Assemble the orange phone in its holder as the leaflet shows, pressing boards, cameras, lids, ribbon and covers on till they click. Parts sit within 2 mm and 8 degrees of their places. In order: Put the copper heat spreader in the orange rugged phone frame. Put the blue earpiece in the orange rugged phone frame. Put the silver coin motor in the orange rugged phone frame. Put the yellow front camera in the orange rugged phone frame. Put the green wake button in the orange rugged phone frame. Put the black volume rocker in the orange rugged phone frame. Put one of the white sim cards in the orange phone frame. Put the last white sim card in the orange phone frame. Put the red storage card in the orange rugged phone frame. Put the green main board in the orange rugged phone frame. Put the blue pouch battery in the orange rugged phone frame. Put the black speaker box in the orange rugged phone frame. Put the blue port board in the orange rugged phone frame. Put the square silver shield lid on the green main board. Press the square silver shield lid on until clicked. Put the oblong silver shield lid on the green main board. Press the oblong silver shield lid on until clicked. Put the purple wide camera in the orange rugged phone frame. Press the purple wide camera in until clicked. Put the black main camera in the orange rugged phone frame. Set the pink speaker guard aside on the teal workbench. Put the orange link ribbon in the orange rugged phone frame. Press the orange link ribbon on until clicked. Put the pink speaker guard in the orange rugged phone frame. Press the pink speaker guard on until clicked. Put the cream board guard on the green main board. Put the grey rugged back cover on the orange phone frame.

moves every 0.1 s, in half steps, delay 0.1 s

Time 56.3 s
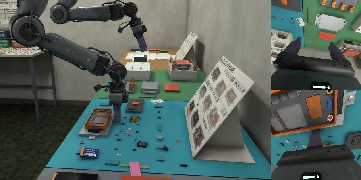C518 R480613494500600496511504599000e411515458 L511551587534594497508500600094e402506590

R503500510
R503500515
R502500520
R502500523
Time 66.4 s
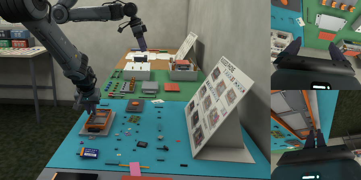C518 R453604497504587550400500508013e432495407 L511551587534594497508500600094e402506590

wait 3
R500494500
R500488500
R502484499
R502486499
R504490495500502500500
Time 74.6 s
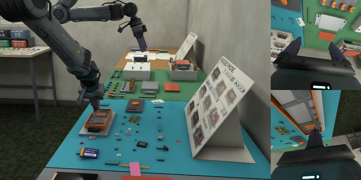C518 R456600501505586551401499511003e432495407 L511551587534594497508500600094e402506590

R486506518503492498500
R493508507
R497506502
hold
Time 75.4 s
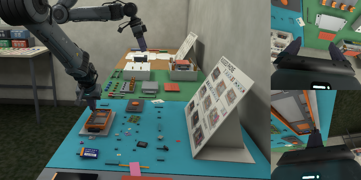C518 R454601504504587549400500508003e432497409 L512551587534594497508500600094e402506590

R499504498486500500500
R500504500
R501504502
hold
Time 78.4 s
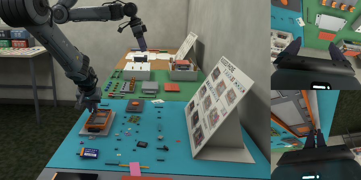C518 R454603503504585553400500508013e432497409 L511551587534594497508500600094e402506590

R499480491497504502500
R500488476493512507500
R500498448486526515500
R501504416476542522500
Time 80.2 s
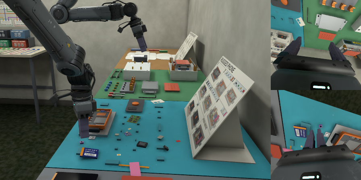C518 R455604445502600494464506593013e427481397 L511551587534594497508500600094e402506590

R496500498
R493500497
R492500496
R493502497500500500497
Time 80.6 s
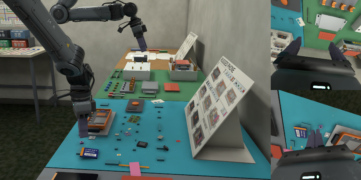C518 R454604445502600494465506593005e427480397 L512551587534594497508500600094e402506590

R494506499
R498516501
R500526500
R500530500
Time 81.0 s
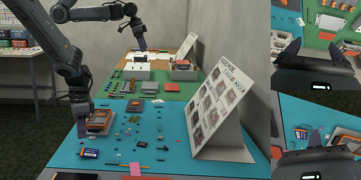C518 R453607445502600494465506593000e426482398 L511551587534594497508500600094e402506590

R500528500
R500522500
R500516500
R500510500
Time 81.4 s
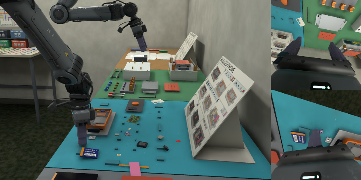C518 R453613445502600494465506593000e426486400 L512551587534594497508500600094e402506590

R500502503
R499500506
R495500511
R495500513
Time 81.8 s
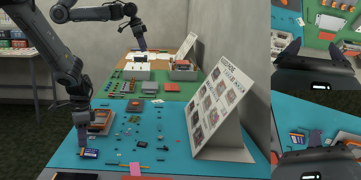C518 R453613445502600494465506593000e426486401 L511551587534594497508500600094e402506590

R493500515
R494500516
R494500516
R495500513
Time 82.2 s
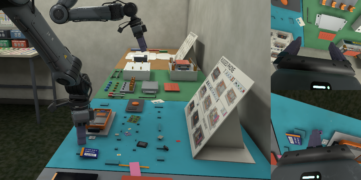C518 R452613449502600494465506593000e425488402 L511551587534594497508500600094e402506590

R495500511
hold
hold
hold
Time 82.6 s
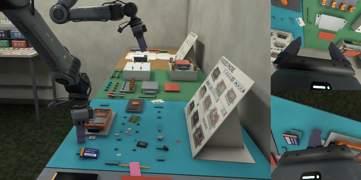C518 R451613451502600494465506593000e424488403 L511551587534594497508500600094e402506590

R502496499
R502484499
R500470500
R499460498
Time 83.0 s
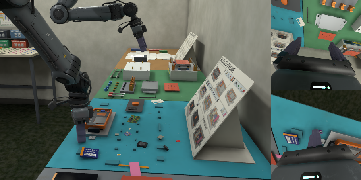C518 R451611451502600494465506593000e425486401 L512551587534594497508500600094e402506590

R500458500
R506470501
R510484503
R508494504
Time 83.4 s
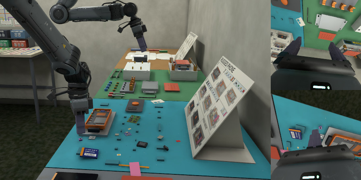C518 R452603451502600494465506593000e425482398 L511551587534594497508500600094e402506590

R505498504
R504500502
hold
hold
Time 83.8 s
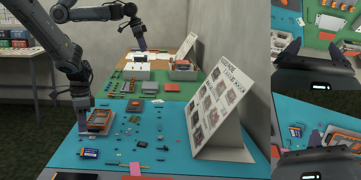C518 R453603451502600494465506593000e425482398 L511551587534594497508500600094e402506590

hold
R508500494500506500500
R520502483500514500500
R546502462502528499500e515496494
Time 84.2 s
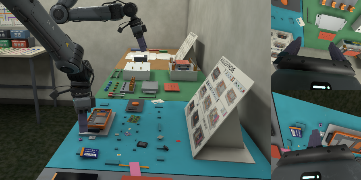C518 R455603450502600494469506595000e425482398 L511551587534594497508500600094e402506590

R571504444502544499500e523498494
R584504432503552500500
R586504431503554500500
R584504432501554502500
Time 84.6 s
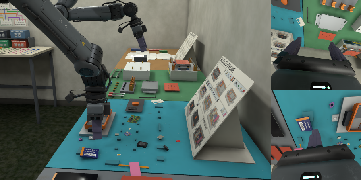C518 R472604436500600496506504600000e430483398 L511551587534594497508500600094e402506590

R578504437501550502500
R555502456500536500500
R530500476500520500500
R511500492
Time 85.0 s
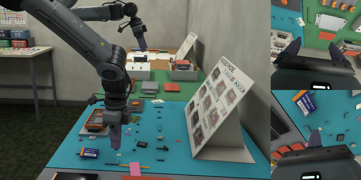C518 R484604427499600497533504594000e434486400 L511551587534594497508500600094e402506590

hold
hold
hold
R500510500
R499520498
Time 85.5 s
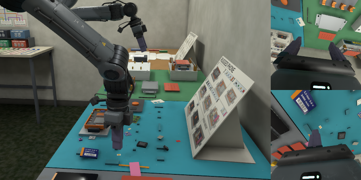C518 R485605426499600496533504594000e434487400 L511551587534594497508500600094e402506590

R500528500
R499534498
R500530500
R500520500
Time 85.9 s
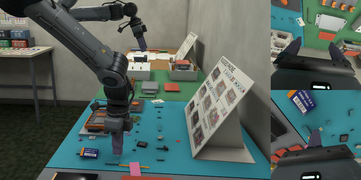C518 R485611426498600497533504594000e435491403 L512551587534594497508500600094e402506590

R503512500
R500508500
R500504500
hold
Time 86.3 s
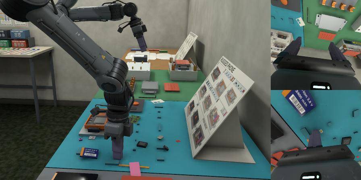C518 R485613426499600497533504594000e435492404 L511551587534594497508500600094e402506590

hold
R501502504
R504502512
R507502520
R510502527
R510502532500494500500
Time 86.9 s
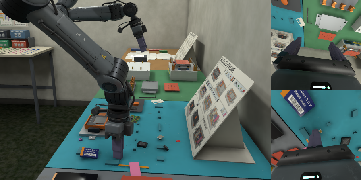C518 R486613428499600496533504594000e436493405 L511551587534594497508500600094e402506590

R511502536502484499500
R513502535502468499500
R512502531500454500500
R511502529500446500500
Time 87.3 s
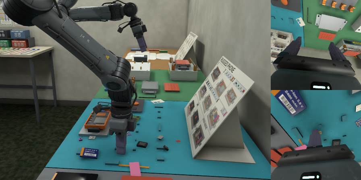C518 R488613435500600496516504599000e438495406 L511551587534594497508500600094e402506590

R507502527501444502500
R502502523501446502500
R501502522500446500500
R498502521502446499500
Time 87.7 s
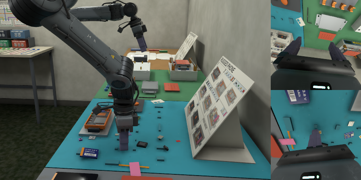C518 R490613440501600496475504597000e442495406 L512551587534594497508500600094e402506590

R495502521502446499500e519494492
R494502522500446500500
R492502520500446500500
R493502517500446500500
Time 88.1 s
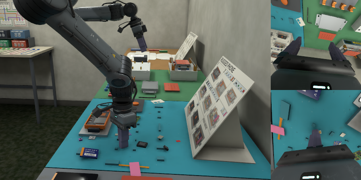C518 R489613444503600497438504578000e445493404 L512551587534594497508500600094e402506590

R490502514501446502500
R487502517501446502500
R484502516500450500500
R474502516500462500500
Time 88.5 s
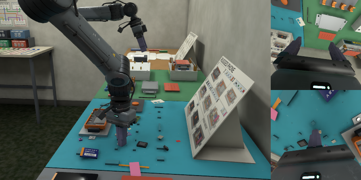C518 R487613448503600498412504547000e448492404 L512551587534594497508500600094e402506590

R468502513500474500500
R466502514501468502500
R469502512501460502500
R480502507500474500500
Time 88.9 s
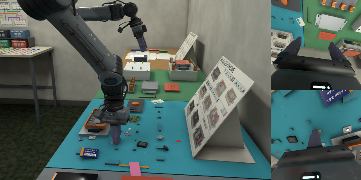C518 R481613451504600499403504522000e447491402 L512551587534594497508500600094e402506590

R491502501500492500500
hold
hold
R502502499
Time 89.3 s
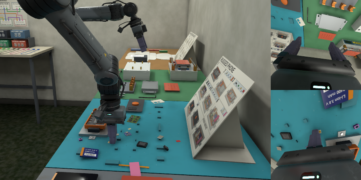C518 R479613451504600500401504514000e447490402 L512551587534594497508500600094e402506590

R503502498
R503502493
R499502491500500500500
R487502492500490500500
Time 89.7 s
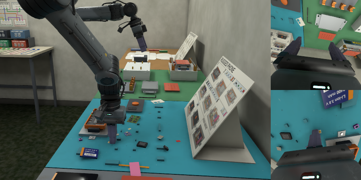C518 R479613451504600500401504514000e447490402 L511551587534594497508500600094e402506590

R473502497500478500500
R464502501500472500500
R462502505500472500500
R460502502500482500500
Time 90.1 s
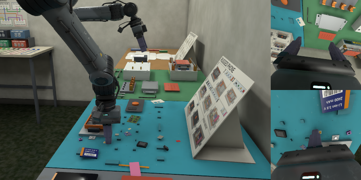C518 R473613451504600501400504494000e446488400 L512551587534594497508500600094e402506590

R463502497
R460502496
R459502495498500501500
R462502495498492501500
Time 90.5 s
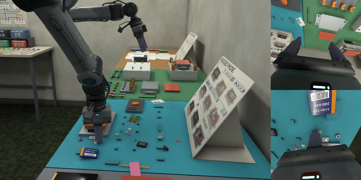C518 R466613450504600501400504492000e443487399 L512551587534594497508500600094e402506590

R462502495500486500500
R464502494500490500500
R464502494
R461502494501506502500
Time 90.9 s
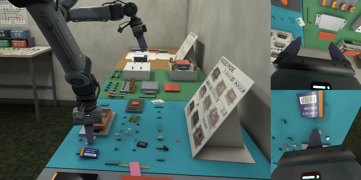C518 R458613449504600501401504485000e440485398 L512551587534594497508500600094e402506590

R458502493501514502500
R463502492498528501500e489496498
R465502496498540501500e488498501
R464502498500530500500
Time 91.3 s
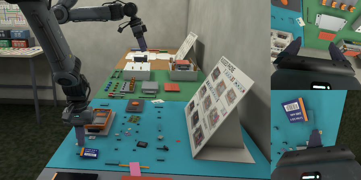C518 R450613447504600500400504504000e437484397 L512551587534594497508500600094e402506590

R466502500500512500500
R465502503
R472502503501498502500
R471502504501496502500
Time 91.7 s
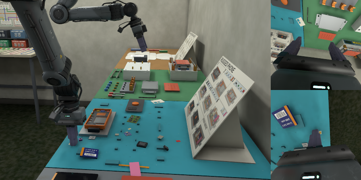C518 R443613447504600500400504509000e435483397 L512551587534594497508500600094e402506590

R478502504
R485502503
R490502503
R496502501
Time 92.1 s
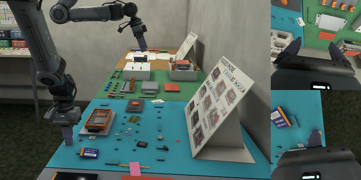C518 R440613448504600500400504508000e434483398 L512551587534594497508500600094e402506590

R504500499
R507498500
R507496500
R503496500
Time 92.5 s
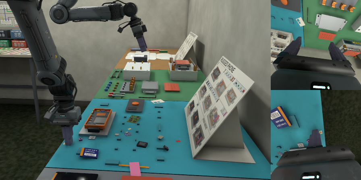C518 R441613448504600500400504508000e434483397 L511551587534594497508500600094e402506590

hold
hold
R501502502500496500500
R500502503500494500500
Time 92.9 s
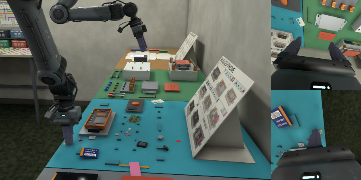C518 R441613448504600500400504507000e434483397 L511551587534594497508500600094e402506590

R500502503500496500500
R498502501
R496502501500498500500
R491500501
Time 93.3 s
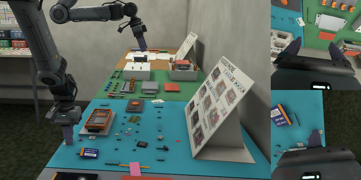C518 R441613448504600500400504505000e434483398 L512551587534594497508500600094e402506590

R488500501
R488500501
R491500501
R493500500
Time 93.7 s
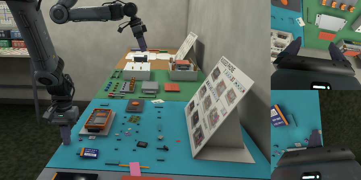C518 R438613448504600500400504504000e433483398 L511551587534594497508500600094e402506590

hold
hold
R504498499
R507498500
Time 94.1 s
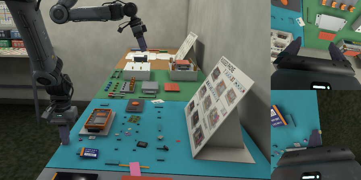C518 R438613448504600500400504504000e433483398 L511551587534594497508500600094e402506590

R506498501
hold
R500498500
hold
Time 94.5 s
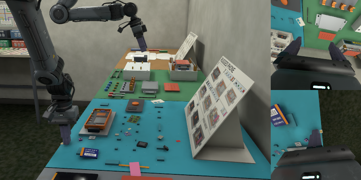C518 R439613449504600500400504504000e433483397 L511551587534594497508500600094e402506590

hold
hold
R500490500
R500480500
R499470498
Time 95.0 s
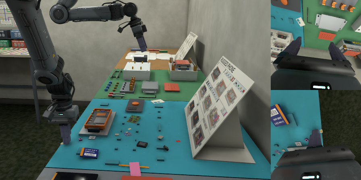C518 R439611449504600500400504504000e433481396 L511551587534594497508500600094e402506590

R500466500
R500468500
R500474500500498500500
R497482500498490501500
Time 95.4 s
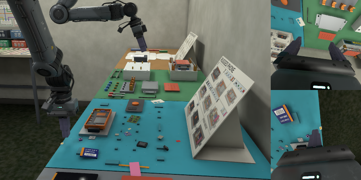C518 R439605448504600500400504504000e433478394 L511551587534594497508500600094e402506590

R496490501498480501500
R494496502498460501500
R490500500498442501500
R486500500498428501500
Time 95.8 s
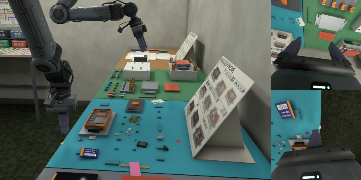C518 R438602449503600500402503481000e434476393 L511551587534594497508500600094e402506590

R483502500498420501500
R483502500498416501500
R484502502500416503500
R484502502500416503500e516504501
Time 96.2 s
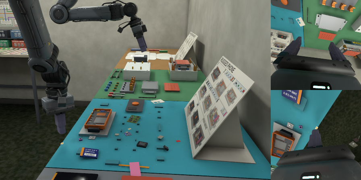C518 R434603449502600500430501428000e436476393 L511551587534594497508500600094e402506590

R484502502498418501500
R487502499498430501500
R488502501500444503500
R494502499501464502500
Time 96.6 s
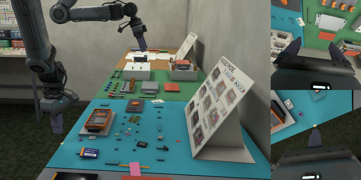C518 R431603449500600500480500402000e438477393 L511551587534594497508500600094e402506590

R496500501500482500500
hold
hold
hold
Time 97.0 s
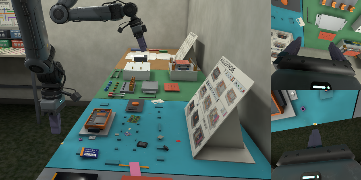C518 R430603449500600500493500400000e438477393 L511551587534594497508500600094e402506590

R500512500500500500519
R500524500
R500534500
R497540500
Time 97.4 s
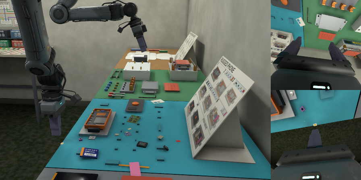C518 R430607449500600500493500400012e438480395 L511551587534594497508500600094e402506590

R497534500
R500524500
R500514497
R500508500
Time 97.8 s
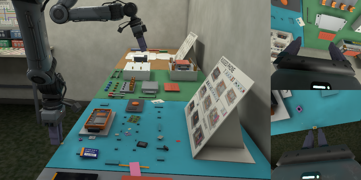C518 R430613449500600500493500400019e439484398 L511551587534594497508500600094e402506590

R502504499
R504502499
hold
hold
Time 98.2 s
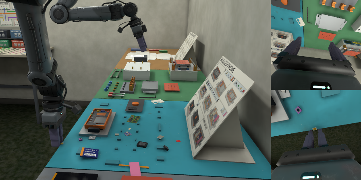C518 R430614448500600500493500400019e439485398 L511551587534594497508500600094e402506590

R503500500500500500497
hold
hold
hold
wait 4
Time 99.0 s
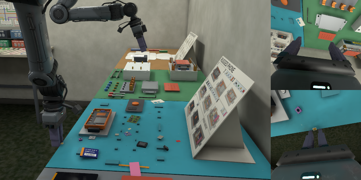C518 R430614448500600500493500400016e439485398 L511551587534594497508500600094e402506590

R501500502502500499497
hold
R502500503500500500497
hold
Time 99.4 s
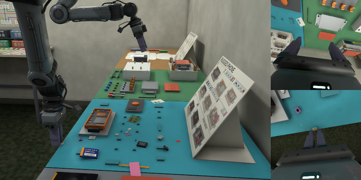C518 R430614448500600500492500400012e439485398 L511551587534594497508500600094e402506590

R501500502500500500497
hold
hold
R503492500
R502484499
